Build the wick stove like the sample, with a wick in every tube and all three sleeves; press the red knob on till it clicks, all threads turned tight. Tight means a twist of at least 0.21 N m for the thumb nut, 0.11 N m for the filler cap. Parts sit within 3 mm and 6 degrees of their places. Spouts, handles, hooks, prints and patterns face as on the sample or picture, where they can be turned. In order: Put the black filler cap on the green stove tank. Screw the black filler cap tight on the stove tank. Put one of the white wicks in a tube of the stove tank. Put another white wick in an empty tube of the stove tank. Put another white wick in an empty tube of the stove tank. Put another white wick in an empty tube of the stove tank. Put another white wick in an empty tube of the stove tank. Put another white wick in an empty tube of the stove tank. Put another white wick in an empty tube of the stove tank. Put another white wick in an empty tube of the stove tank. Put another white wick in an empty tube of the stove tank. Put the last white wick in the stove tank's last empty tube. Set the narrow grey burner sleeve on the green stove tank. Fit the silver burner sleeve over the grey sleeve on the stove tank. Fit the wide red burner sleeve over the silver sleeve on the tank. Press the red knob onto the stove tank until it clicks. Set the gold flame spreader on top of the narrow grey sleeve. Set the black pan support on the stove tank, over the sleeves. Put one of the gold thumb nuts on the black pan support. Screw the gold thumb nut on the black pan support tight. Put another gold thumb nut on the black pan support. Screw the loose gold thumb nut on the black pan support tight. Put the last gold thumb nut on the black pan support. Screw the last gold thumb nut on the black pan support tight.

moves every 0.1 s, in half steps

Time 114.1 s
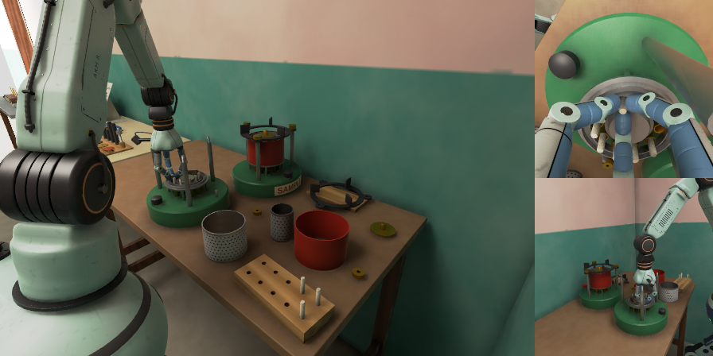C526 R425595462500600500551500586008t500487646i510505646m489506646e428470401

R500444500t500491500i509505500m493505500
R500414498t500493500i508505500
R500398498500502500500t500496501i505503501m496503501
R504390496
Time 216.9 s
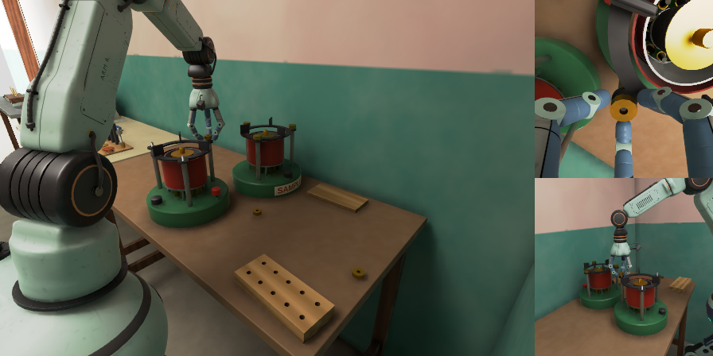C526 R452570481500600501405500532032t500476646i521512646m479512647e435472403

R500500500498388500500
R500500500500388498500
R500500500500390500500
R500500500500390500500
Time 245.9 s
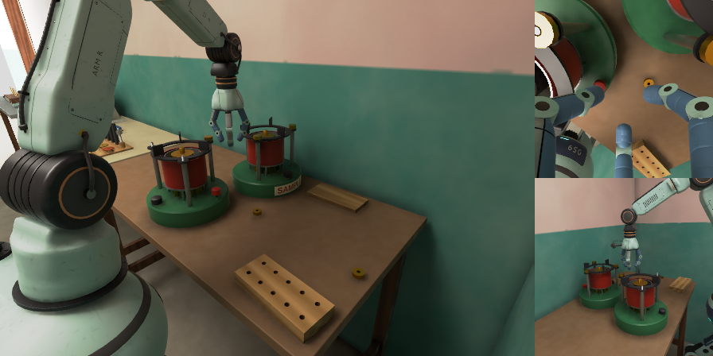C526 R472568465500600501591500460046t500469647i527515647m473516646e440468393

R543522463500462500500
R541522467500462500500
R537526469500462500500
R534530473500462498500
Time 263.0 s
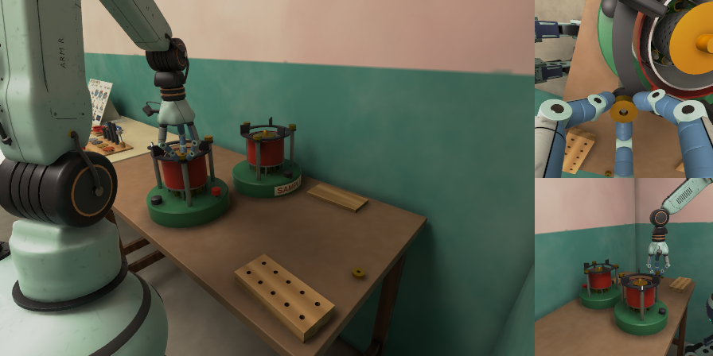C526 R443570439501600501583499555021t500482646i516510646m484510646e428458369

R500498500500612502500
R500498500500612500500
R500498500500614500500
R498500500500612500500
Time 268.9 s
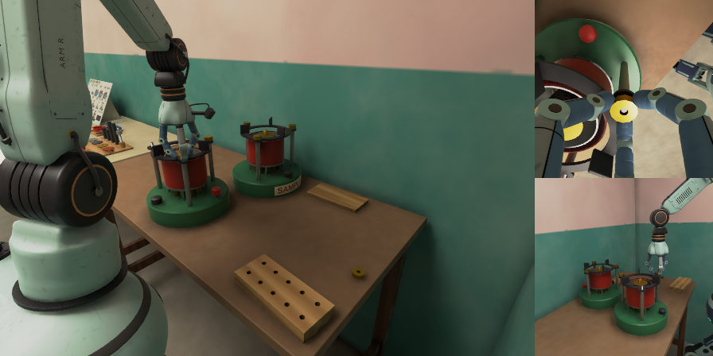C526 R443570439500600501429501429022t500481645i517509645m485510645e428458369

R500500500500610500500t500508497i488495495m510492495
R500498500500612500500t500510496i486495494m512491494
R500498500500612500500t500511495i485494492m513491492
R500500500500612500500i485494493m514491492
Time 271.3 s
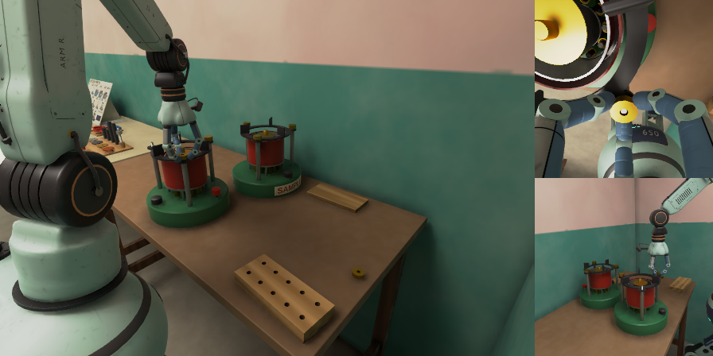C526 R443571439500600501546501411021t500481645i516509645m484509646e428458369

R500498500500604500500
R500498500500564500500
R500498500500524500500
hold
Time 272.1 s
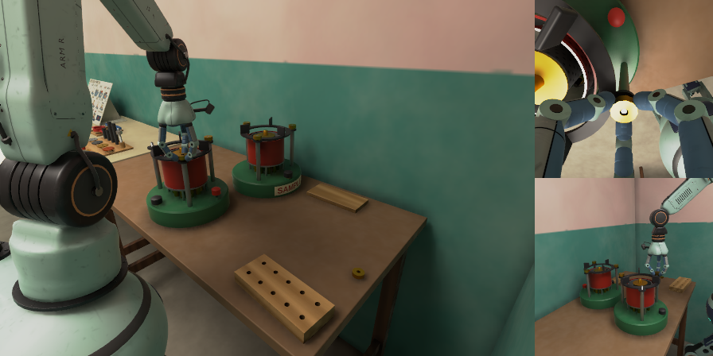C526 R443570439500600501498501400022t500481646i516510646m484509646e428458369

hold
Rt500507497i489497495m510493495
Rt500509496i487496494m512493494
Rt500510495i486495493m514492492
Rt500511495i485495493
Rt500505498i492497497m507495497
R498498500500498500500t500499500i500500501m500500501
R498498500500474500500t500497500i502501500m498501500
R498498498500430500500t500497500i502501500m498501500
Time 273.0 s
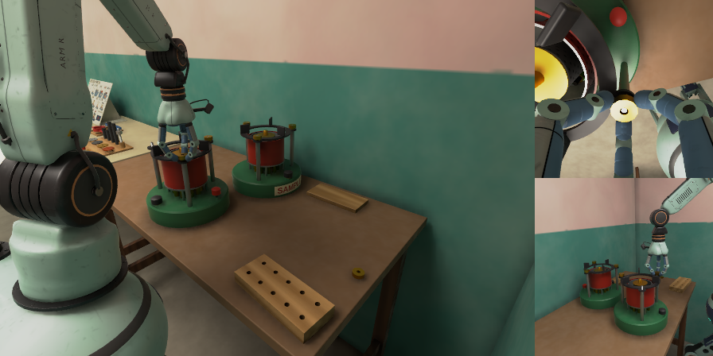C526 R443570439500600501506501400025t500479646i518511647m483510646e428458369

R500500500500400500500i501501499
R500500500500388500500
R500500500500388500500
R500500500500388500500
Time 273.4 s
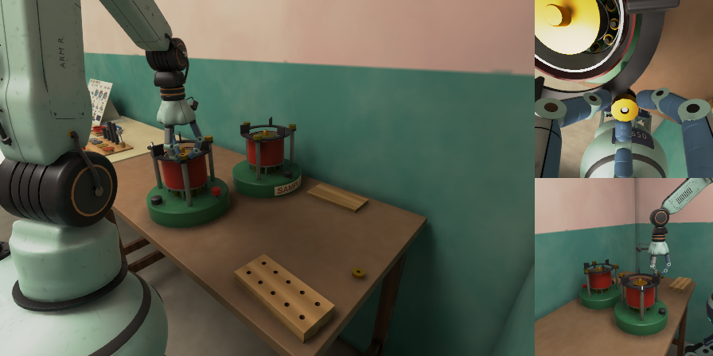C526 R442570439500600501575500434028t500477646i519512646m482510646e428458368

R500500500500388500500m499501500
R500500500500390500500t500499500i501500500m498501500
R500500500500388500500
R500500500500388500500
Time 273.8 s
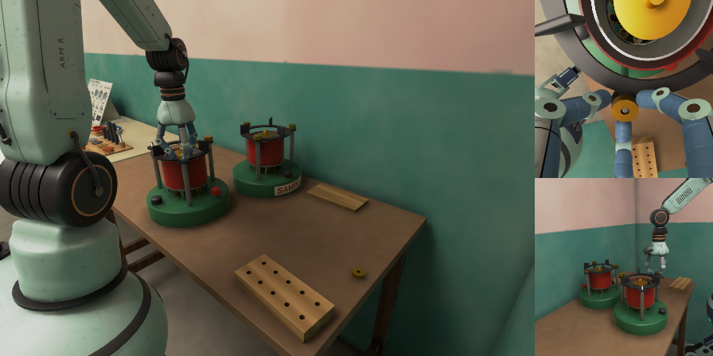C526 R442570439500600500599500512030t500477646i520512646m480511646e428458369

R500500500500390500500m499501500
R500500500500390500500t500499501i501500501
R500500500500388500500
R500500500500388500500
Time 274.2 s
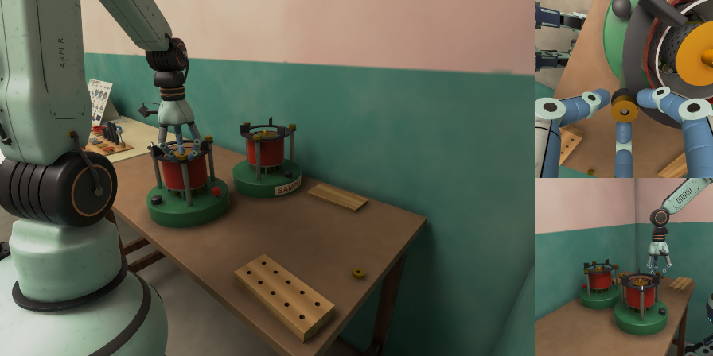C526 R442570439500600501558500581032t500476647i521512646m479512646e428458368

R502500500500388500500
R502500500500390498500
R500500500500388498500
R498500500500388500500
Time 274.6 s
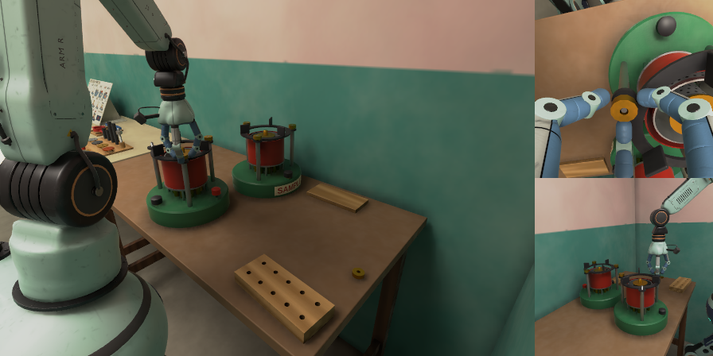C526 R443570439501600501490499599032t500475647i521512647m479512646e428458368

R500500500500388500500
R500500500500388500500
R500500500500388500500
R500500500500390498500
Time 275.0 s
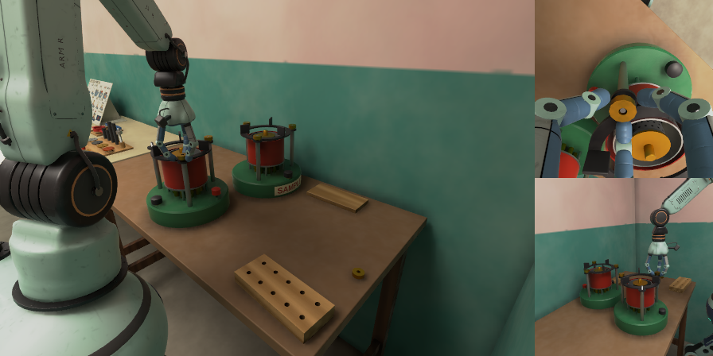C526 R442570439500600501413499550032t500475647i521512647m479512646e428458368

R500500500500388498500
R500500500500390500500
R500500500498390500500
R500500500500388498500
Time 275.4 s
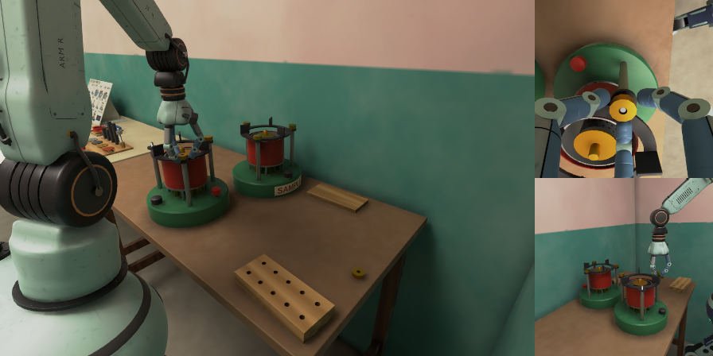C526 R442570439500600500405500469032t500475647i521512647m479512646e428458369

R500500500500388500500
R500500500500388500500
R500500500500414500500
R500500500500458500500
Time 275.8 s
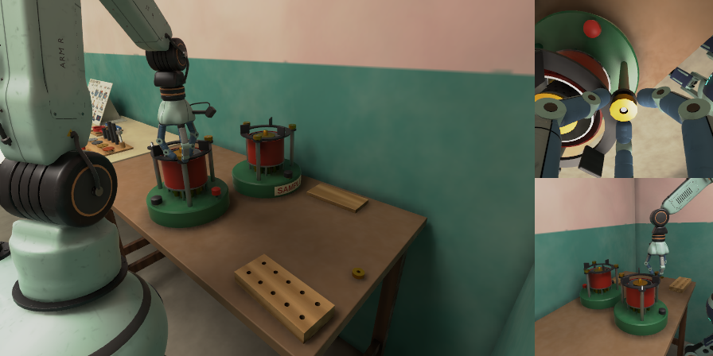C526 R442570439500600500453500412032t500475647i521512647m479512646e428458369

hold
hold
hold
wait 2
R500502500
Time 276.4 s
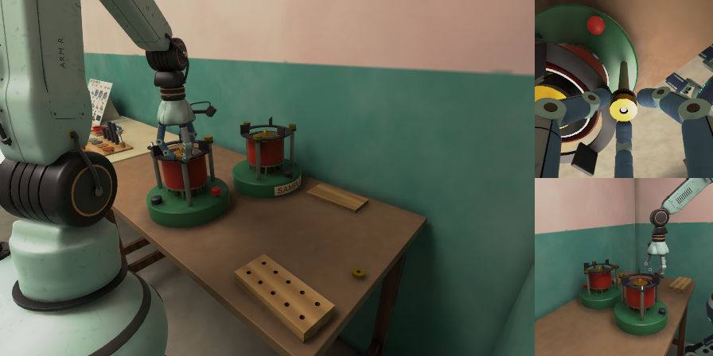C526 R442570439500600501457501410032t500475647i521512647m479512646e428458369

hold
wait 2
Rt500505500i496498500m504498500
R500500500500502500500
Rt500505500i496498500
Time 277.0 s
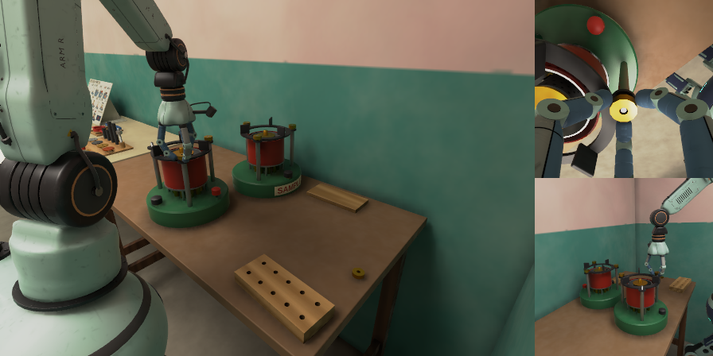C526 R442570439500600500457500410028t500478647i519511647m481511646e428458369

R500500500500506500500t500503499i497498499m502499499
R500500500500544500500t500507497i491495496m508495496
R500500500500588500500t500512494i486492492m514492493
R500500498500608500500t500513494i484491491m515491492
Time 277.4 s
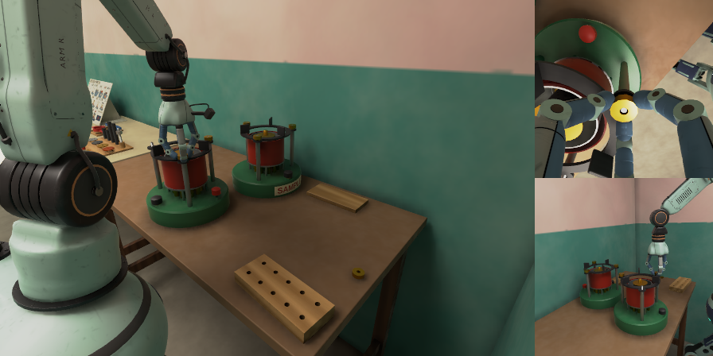C526 R442570439500600501437501422023t500481647i517509646m484510646e428458369

R500500498500612500500
R500498498500610500500i485492492m513492493
R500498498500610500500
R500500498500612500500
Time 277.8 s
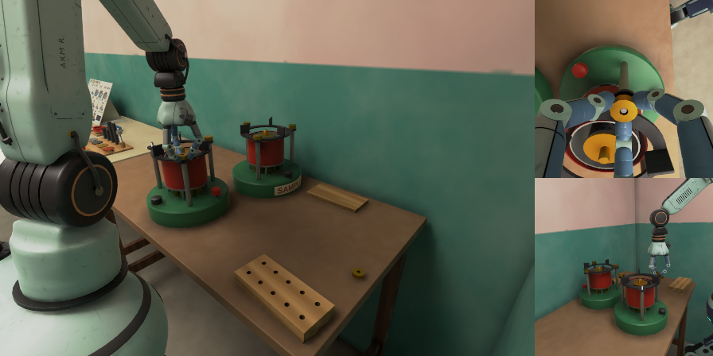C526 R443571439501600501400501504021t500481646i516509646m484509645e428458369

R500498498500612502500
R498498498500612502500
R498498498500612500500
R498498498500612500500
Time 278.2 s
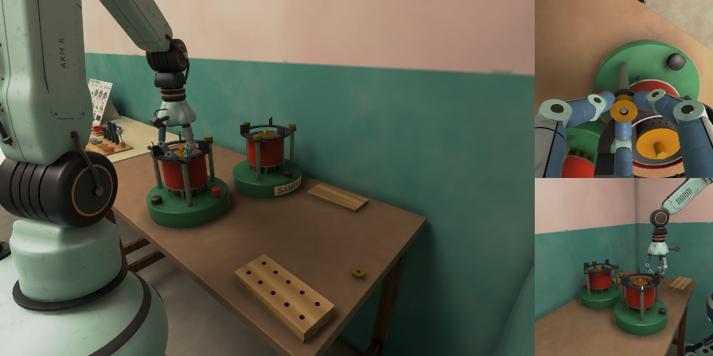C526 R443571439500600501436500577021t500481646i516509646m484509645e428458369

R498498498500612500500
R498498498500612502500
R498498500500612502500m514493493
R498498500500612500500
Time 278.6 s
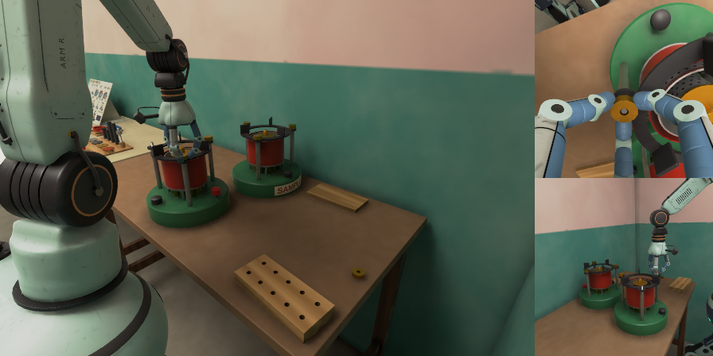C526 R443571439500600501514499599021t500482646i516510646m484509646e428458369

R498498500500614500500
R498498500500614500500
R498498500500610500500
R498498500502610500500
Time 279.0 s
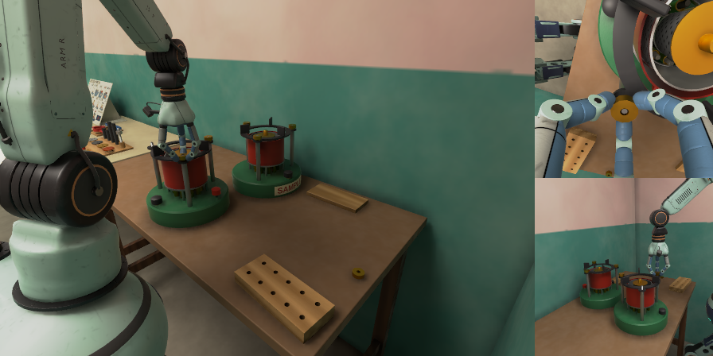C526 R443571439501600500583500555021t500482646i516510646m484510646e428458369

R500498500502612500500
R500498500500612502500
R500498500500614502500
R500498500500612500500
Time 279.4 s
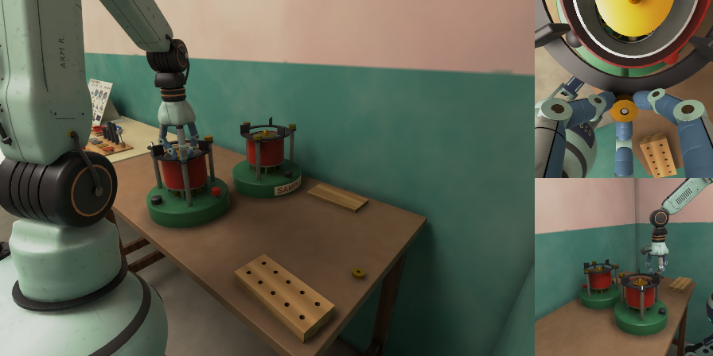C526 R443571439500600500597500475021t500482646i516509646m484510646e428458369

R500498500500612498500
R500498500500610500500
R500498500502614500500
R500498500500612500500
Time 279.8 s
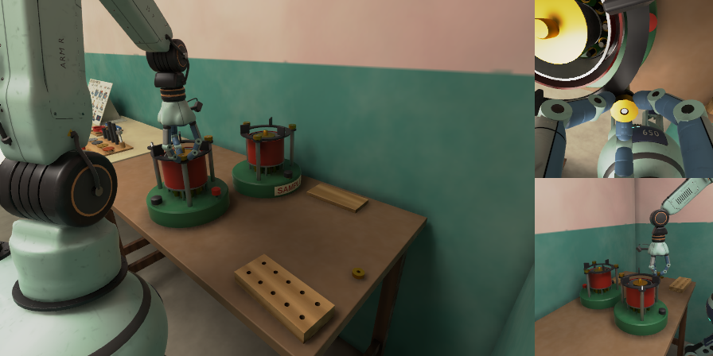C526 R442571439500600501547501412021t500482646i516509646m484509646e428458369

R500498500500604500500
R500498500500566500500
R500498498500526500500
hold
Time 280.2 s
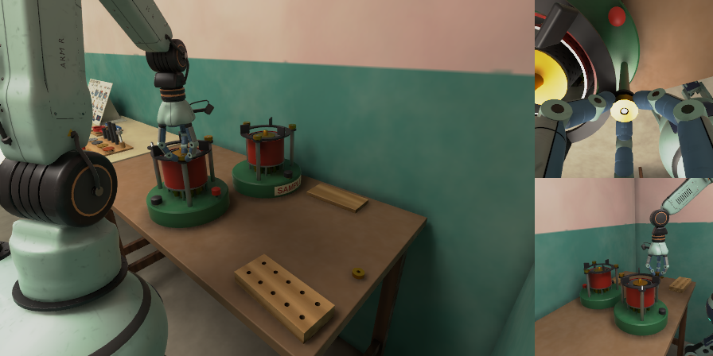C526 R442571439500600501498501400021t500482646i517509646m484509646e428458369

hold
R500498500500498500500t500509496i488493494m510495495
R500498500500490500500t500503499i496498499m504498499
R500498498500452500500t500499500i501500500m499500500
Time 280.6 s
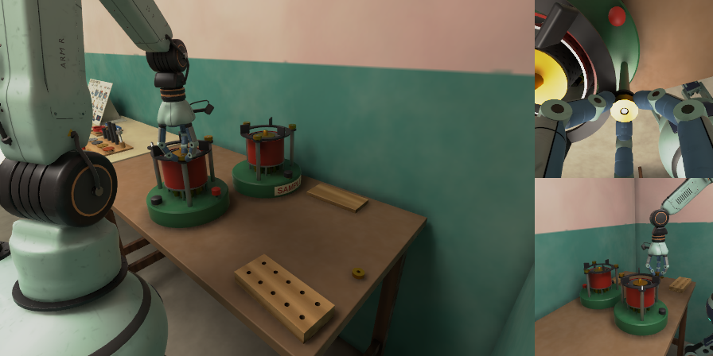C526 R442571439500600500501500400022t500481646i517510646m484510646e428458369

R500500498500412500500t500497500i503501500m497502500
R500500500500392500500t500497499i503501499
R500500500500388500500
R500500500500388500500t500499500
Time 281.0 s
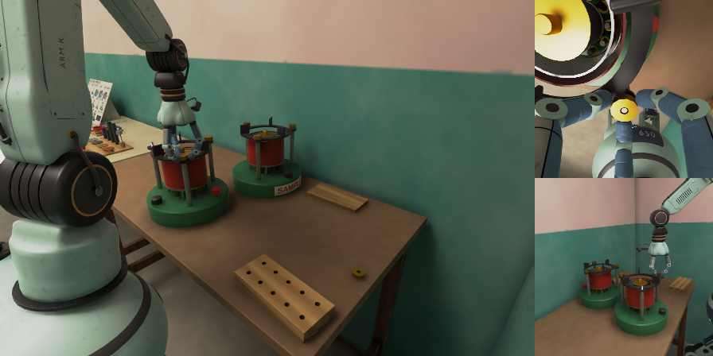C526 R442571439500600500567500426029t500478646i520511646m481511646e428458369

R500500500500388500500t500499500i501501500m499500500
R500500500500390500500t500498501i501501501m498501501
R500500500500388500500
R500500500500390500500
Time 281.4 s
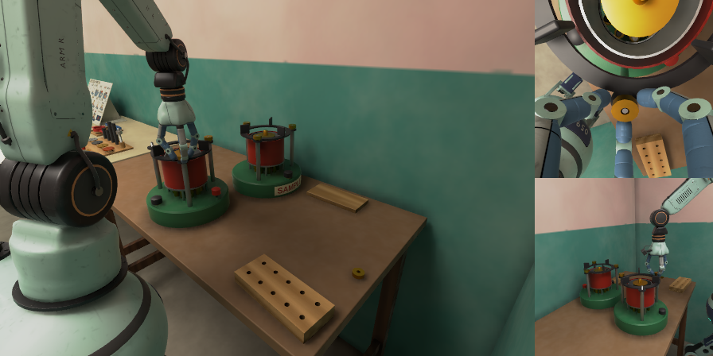C526 R442571439500600500600500501032t500476647i521512647m480512646e428458369

R500500500500390500500
R500500500500388500500
R500500500500388500500
R500500500500390500500
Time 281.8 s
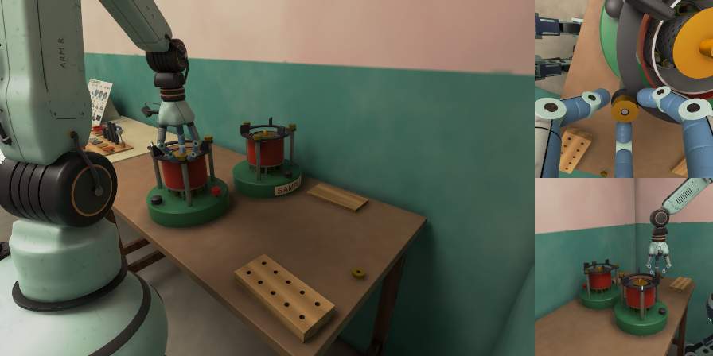C526 R442571439500600501567499574032t500476647i521512647m479512647e428458369

R500500500500388500500
R500500500500388500500
R500500500500390500500
R500500500500390500500
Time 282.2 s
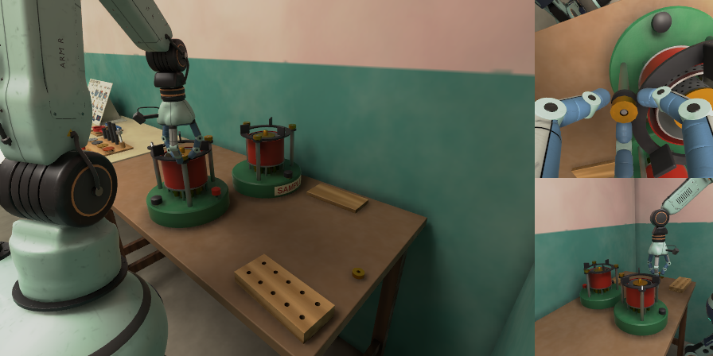C526 R442571439500600501501499600032t500476647i521512647m479512647e428458369

R500500500500388498500
R500500500500388498500
R500500500500388500500
R500500500500388500500
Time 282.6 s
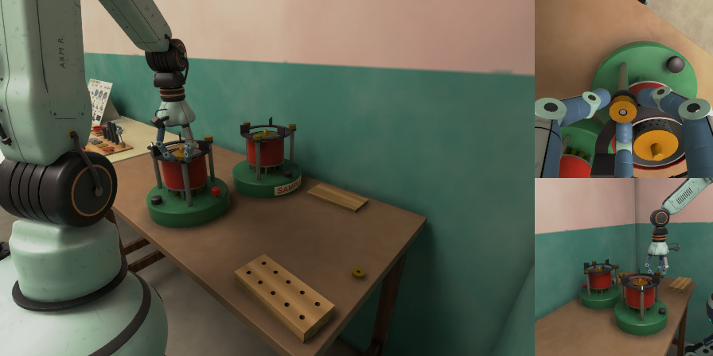C526 R442571439500600501419500559032t500476647i521512647m479512647e428458369

R500500500500390500500
R500500500500388500500
R500500500500388498500
R500500500500388498500
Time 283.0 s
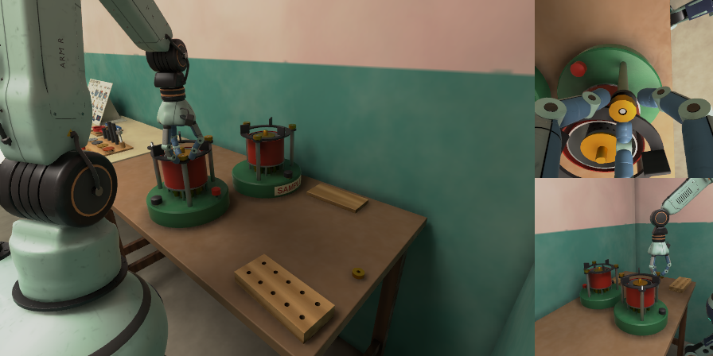C526 R442571439500600501402500480032t500476647i521512647m479512647e428458369

R500500500500398500500
R500500500500434500500
R500500500500476500500
hold
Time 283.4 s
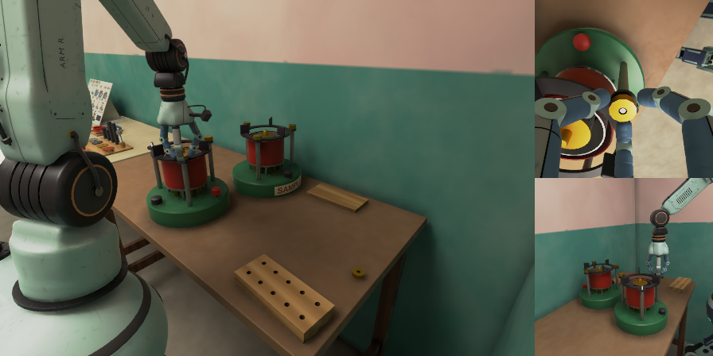C526 R442571439500600501423501436032t500476647i521512647m479512647e428458369

hold
Rt500505500i495497500m504497500
hold
Rt500501500i499499500m501499500
R500500500500508500500t500504498i495497497m505497497
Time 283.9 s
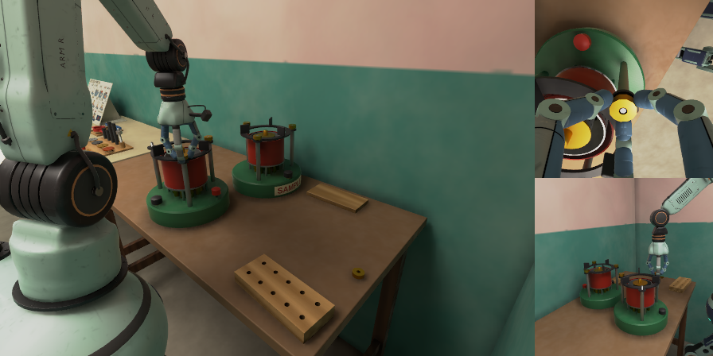C526 R442571439500600501423501436026t500478647i518510647m482510647e428458369

R500500500500544500500t500510495i488493493m512493493
R500500500500582500500i489494494m511494494
R500500500500600500500t500510496i488495494m511493495
R500498500500606500500t500511495i486494493m513492493
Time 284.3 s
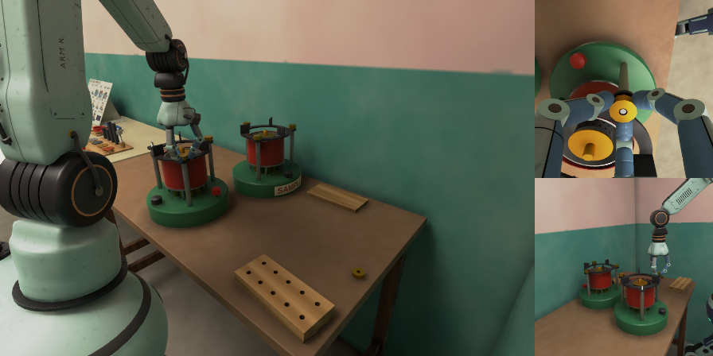C526 R443571439500600501402500481022t500480646i517508645m484510645e428458369

R500498500500606500500t500512494i484493491m515490491
R500498500500606500500t500514494i482492490m517489490
R500498500500606500500t500514493i481491489m517488489
R500498500500606502500
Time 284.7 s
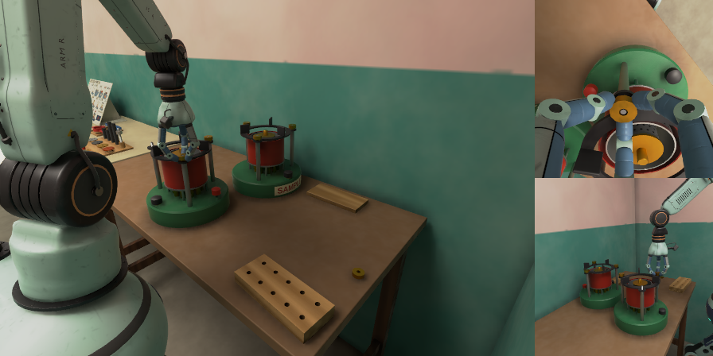C526 R443571439501600500418500557021t500481645i516508645m484510645e428458369

R500498500500606502500
R500498500500604500500
R500498500500606500500
R500498498500606500500
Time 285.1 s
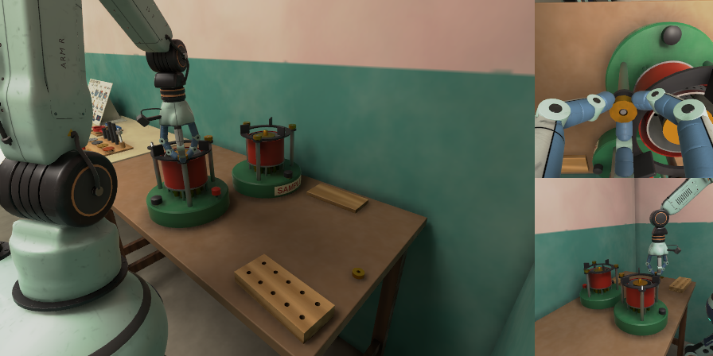C526 R443571439500600500482500598021t500481645i516508645m484509645e428458369

R500498498500606500500i481492489
R500498498500604500500
R500498498500606500500
R500498498500606500500
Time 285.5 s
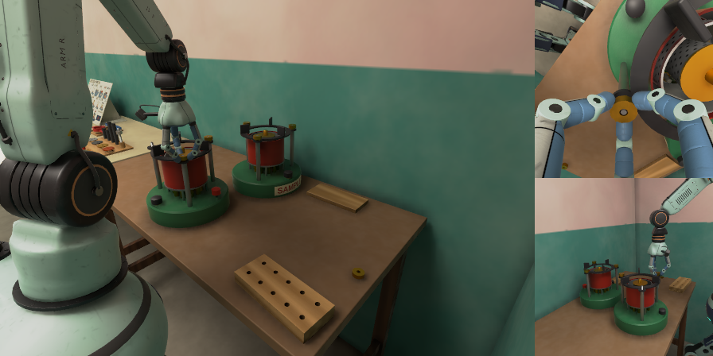C526 R443571439500600500557500582021t500481645i516509645m484510645e428458369

R500498498500606500500
R500498498502604500500
R500498498502606500500
R500496498500602502500
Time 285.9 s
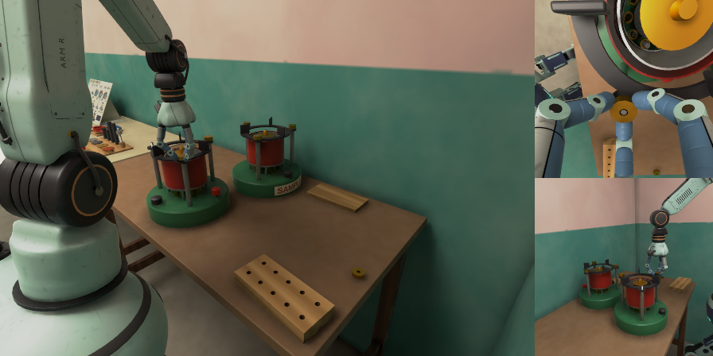C526 R443571439501600501596499527021t500481645i516509645m484510645e428458369

R500496498500582502500i480493490m517487489
R498498498500560500500
R498498498500548500500
R500498498500546500500
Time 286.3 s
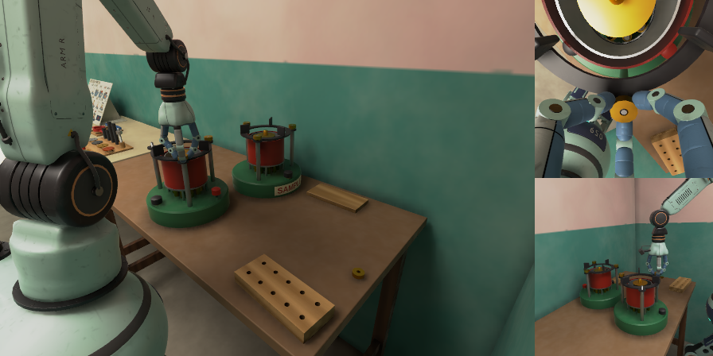C526 R443571439500600501596500472021t500481645i516509645m485510645e428458369

R500498498500546500500
R498496498500546500500
R498496498500546500500
R498498500500548500500t500513494i478495488
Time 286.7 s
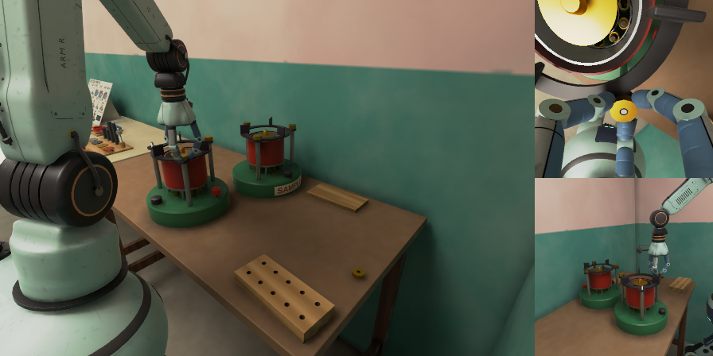C526 R443571439500600501578500438021t500481645i517507646m486511645e428458369

R498498500500548500500
R498498500500546500500i477496488m515484489
R498498498500546500500
R498498498500548500500i476497488m513482489
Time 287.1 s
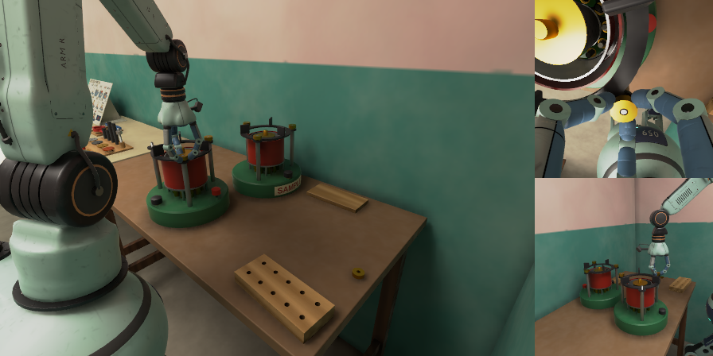C526 R443571439500600500552500415020t500481645i516509645m488512645e428458369

R500498500500548500500
R500498502500548500500i479494489m510481490
R500498502500546500500
R500498502500544500500
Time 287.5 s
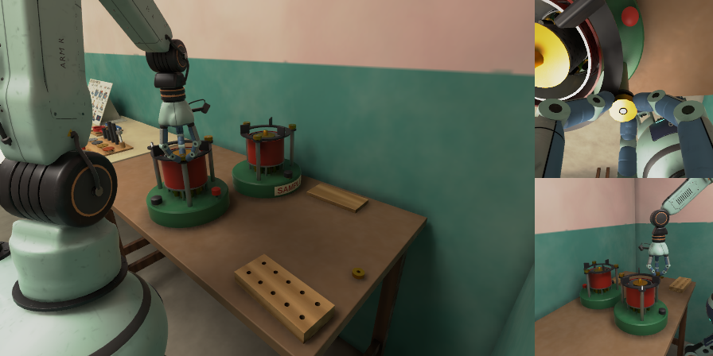C526 R443571439500600501520500402020t500481646i515510645m489513645e428458369

R500498502500530500500i480494489m509479490
Rm508477490
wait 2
R500498502t500508497i489497496m505488496
R500498502500500500500t500501500i499500500m501500500
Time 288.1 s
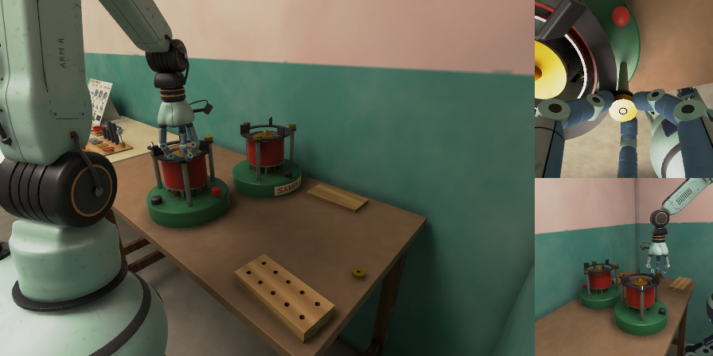C526 R443571439500600501508501400021t500480646i516509645m489513645e428458369

Rt500498500i502501500m498501500
R500498500500502500500t500496500i503502500m496501500
Rt500490500i508505500m489502500
R500496500500500500500i509506500m487503501
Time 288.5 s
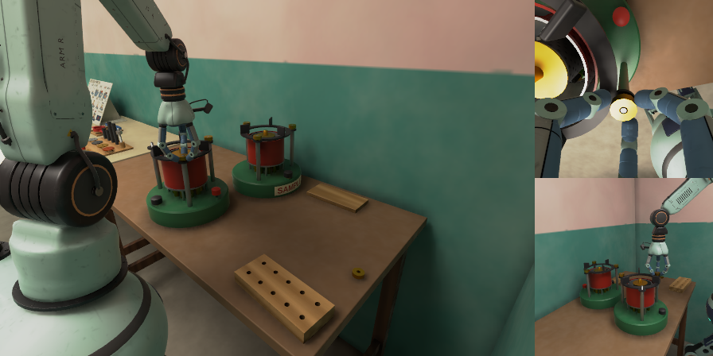C526 R443570439500600501507501400031t500475646i520511646m484516645e428458369

R500480500500494500500m489501501
R500462498500488500500i503502501m494499501
R508456494500478500500i501501501
R520462490500468500500
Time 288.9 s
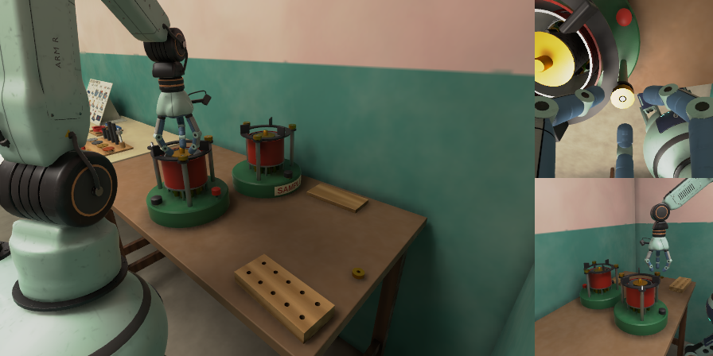C526 R443565439500600501514501401045t500469646i527515646m474516646e427457364

R538484481500462500500
R554508473498462500500
R565524467498462500500
R567530463500462500500
